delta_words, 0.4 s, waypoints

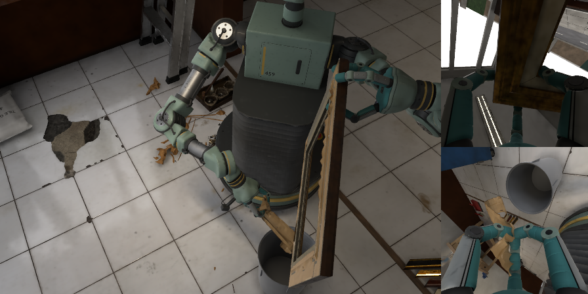R 130 1201 610, 57 76 -32, 6 35 94, 0, tips 0 -9 134, 5 3 134, -5 4 134. L 236 571 582, -98 -2 20, -14 82 -55, 76, tips 0 51 146, 33 -23 146, -43 -16 146. Camera 1713, -1 81 59, 100 1 0

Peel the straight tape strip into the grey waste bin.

R right 69 down 86 near 16 tipaway 4 cw 4 tipleft 15 open 24t500522481i473485468m524484471 L up 1 away 1 tipnear 1 close 14t500461489i461527477m550520476
